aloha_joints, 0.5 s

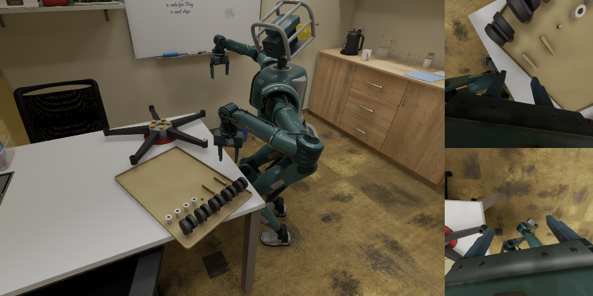R joints 110 80 -86 109 -79 111 -104, 368 -401 232, 1 0 -100, -70 -72 -1, 110. L joints 96 106 -86 140 98 -97 121, 239 377 133, 0 -1 -100, 100 -7 0, 53. Torso joints 248. Base. Camera 168 1187 733, 10 -82 -56, -99 -11 -1
[1.681, 1.851, -1.495, 2.449, 1.703, -1.701, 2.107, 0.48, 1.921, 1.395, -1.504, 1.910, -1.373, 1.929, -1.819, 1.00, 0.248, 0.000, 0.000, 0.000]

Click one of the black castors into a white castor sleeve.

[1.667, 2.098, -1.508, 2.387, 1.656, -1.698, 2.694, 0.48, 1.917, 1.397, -1.503, 1.912, -1.375, 1.926, -1.819, 1.00, 0.249, 0.000, 0.000, 0.000]
